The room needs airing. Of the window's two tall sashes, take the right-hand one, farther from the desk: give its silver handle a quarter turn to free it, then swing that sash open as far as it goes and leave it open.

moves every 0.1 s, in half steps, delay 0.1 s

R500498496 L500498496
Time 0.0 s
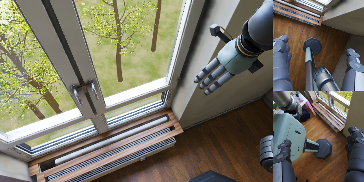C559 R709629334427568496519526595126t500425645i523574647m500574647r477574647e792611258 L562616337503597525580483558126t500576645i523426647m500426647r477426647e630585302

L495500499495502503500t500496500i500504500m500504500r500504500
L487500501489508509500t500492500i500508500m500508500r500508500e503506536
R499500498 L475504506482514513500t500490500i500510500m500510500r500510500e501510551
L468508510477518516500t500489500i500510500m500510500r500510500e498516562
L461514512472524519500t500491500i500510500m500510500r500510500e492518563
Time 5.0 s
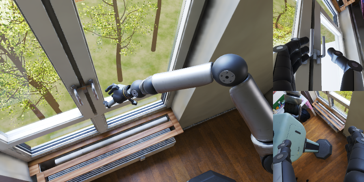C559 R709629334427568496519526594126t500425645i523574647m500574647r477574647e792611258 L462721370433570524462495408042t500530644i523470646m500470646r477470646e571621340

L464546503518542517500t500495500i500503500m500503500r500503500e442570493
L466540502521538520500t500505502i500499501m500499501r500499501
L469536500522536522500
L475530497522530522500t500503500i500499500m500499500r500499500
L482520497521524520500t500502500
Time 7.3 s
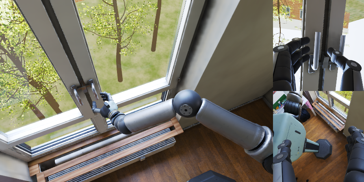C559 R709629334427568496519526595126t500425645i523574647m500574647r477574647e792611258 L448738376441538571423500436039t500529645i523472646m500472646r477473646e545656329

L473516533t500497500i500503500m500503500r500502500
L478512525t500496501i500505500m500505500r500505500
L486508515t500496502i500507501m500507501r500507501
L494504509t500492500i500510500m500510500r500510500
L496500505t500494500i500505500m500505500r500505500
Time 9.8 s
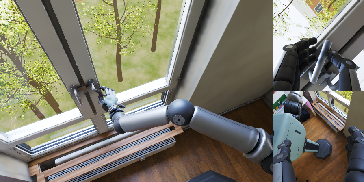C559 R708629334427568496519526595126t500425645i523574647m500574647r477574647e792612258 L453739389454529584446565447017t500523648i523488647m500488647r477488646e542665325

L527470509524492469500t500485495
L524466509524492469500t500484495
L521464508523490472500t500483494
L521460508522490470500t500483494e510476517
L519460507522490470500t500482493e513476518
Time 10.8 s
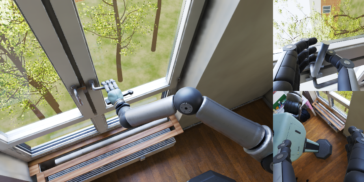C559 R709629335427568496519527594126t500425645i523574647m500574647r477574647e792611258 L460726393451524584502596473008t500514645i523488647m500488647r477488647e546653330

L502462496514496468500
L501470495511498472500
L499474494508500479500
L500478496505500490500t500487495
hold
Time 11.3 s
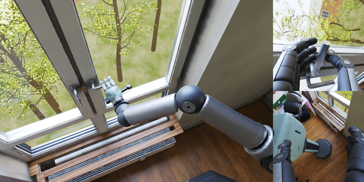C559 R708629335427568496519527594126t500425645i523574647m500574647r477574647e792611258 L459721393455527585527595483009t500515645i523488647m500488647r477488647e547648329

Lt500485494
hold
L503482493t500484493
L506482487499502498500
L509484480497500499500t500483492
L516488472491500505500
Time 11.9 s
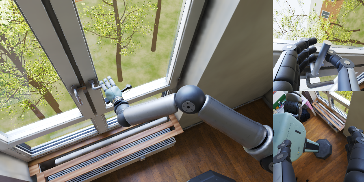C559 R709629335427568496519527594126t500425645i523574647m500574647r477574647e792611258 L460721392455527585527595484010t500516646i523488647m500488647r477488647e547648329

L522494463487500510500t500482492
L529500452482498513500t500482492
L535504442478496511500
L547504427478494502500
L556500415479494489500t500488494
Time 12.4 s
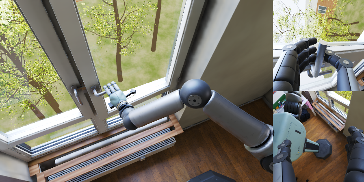C559 R709629335427568496519526594126t500425645i523574647m500574647r477574647e792611258 L464722385452532581521594475005t500511644i523488647m500488647r477488647e551641332

L563498411482492483500t500490495
L567496413484492482500t500492495
L571496417483492480500t500494496
L573496420485492479500t500495497
L575496427488492477500t500496498
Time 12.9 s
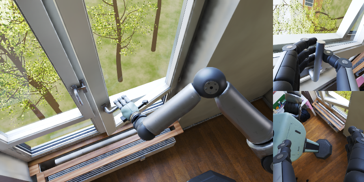C559 R709629334427568496519526594126t500425645i523574647m500574647r477574647e792611258 L481724362451553570536585461001t500507643i523488647m500488647r477488647e559630336

L575496431490492476500t500497498
L578496436490490476500t500498499
L582496439493490476500t500499499e526464493
L584496442494490475500t500500499e522462487
L583498445494490475500t500501500e522472494
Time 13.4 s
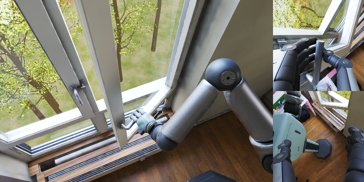C559 R709629334427568496519526594126t500425645i523574647m500574647r477574647e792611258 L502724344458568560557571459003t500509643i523488647m500488647r477488647e567622337

L577500453495490477500
L569498460499492479500t500502501i500505498e515476491
L557498470500494484500t500504502i500505498e512470477
L543500479499494487500t500504502e510476482
L529498482499496491500t500504502i500502499e509488495
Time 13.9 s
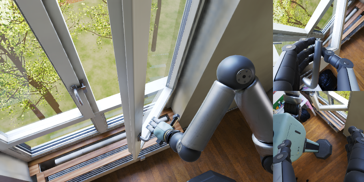C559 R709629334427568496519527594126t500425645i523574647m500574647r477574647e792611258 L522724333467577555573558463006t500511644i523487647m500488647r477488647e571615333

L521498488500498493500t500502501i500499500
Li500503499
Li500507498
Li500508497
Li500509497m500502499
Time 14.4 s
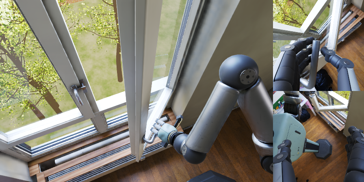C559 R708629335427568496519526594126t500425645i523574647m500574647r477574647e792611258 L526725331470579554577553465009t500514645i523482648m500487647r477488647e572613332

Lt500502500i500508497m500500499r500498500
Lt500505500i500505496m500496499r500494500
Lt500509500i500502496m500492499r500491500
Li500501496m500491499
Lt500505500m500494500
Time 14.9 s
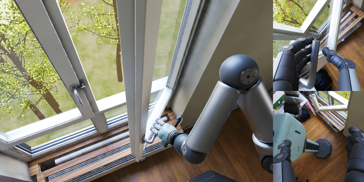C559 R709629334427568496519526594126t500425645i523574647m500574647r477574647e792611258 L526725331470579554577553465020t500519645i523480647m500482646r477482647e572613332

Li500503498m500498501
L501498495t500502500i500502498r500498500
L498490492498502504500t500505500i500499499m500497500r500495500
L495480489497502507500t500502500i500501499m500499500r500498500
L505464478t500505500i500497500m500496500r500496500
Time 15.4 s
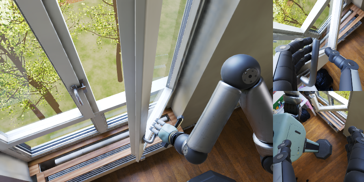C559 R709629334427568496519526595126t500425645i523574647m500574647r477574647e792611258 L526723330469579553576554464030t500524645i523478645m500477647r477477647e573613333

L515450467t500502500i500497501m500499500r500499500
L520438460t500505500i500494502m500496500r500496500e542448465
L523430453t500507500i500491502m500493500r500493500e550440456
L523426449t500510500i500489501m500490500r500490500
L519428454t500511500i500488500m500488500r500488500e555458471
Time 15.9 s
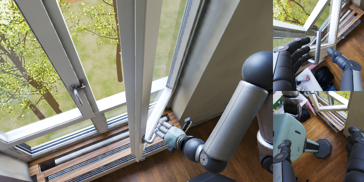C559 R709629334427568496519527594126t500425645i523574647m500574647r477574647e792611258 L530710322468578553575555463039t500529645i523473647m500473647r477473647e582602326

L513440464t500512500i500488500m500488500r500488500e558456460
L510454470t500513500i500488500m500488500r500488500e547468469
L506474482t500512500i500489500m500490500r500490500e523486488
Li500493500m500493500r500493500
hold
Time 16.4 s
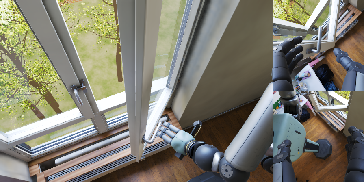C559 R709629334427568496519526595126t500425645i523574647m500574647r477574647e791611259 L534695313468579553575555464074t500547645i523454647m500455647r477455647e594594319

hold
hold
hold
hold
hold
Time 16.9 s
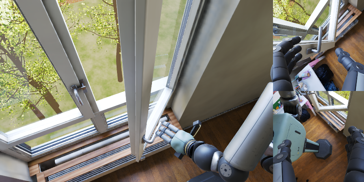C559 R709629334427568496519526595126t500425645i523574647m500574647r477574647e792611259 L534696313468579553575555463079t500550645i523452647m500452647r477452647e594594319

hold
hold
hold
hold
hold
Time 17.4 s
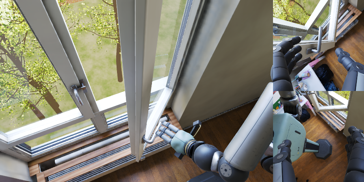C559 R709629334427568496519526595126t500425645i523574647m500574647r477574647e792611259 L534696313468579553575555463079t500550645i523452647m500452647r477452647e594594319

hold
hold
hold
hold
hold
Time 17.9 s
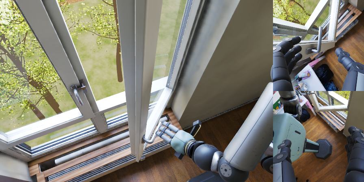C559 R709629334427568496519526595126t500425645i523574647m500574647r477574647e792611259 L534696313468579553575555463079t500550645i523452647m500452647r477452647e594594319

done
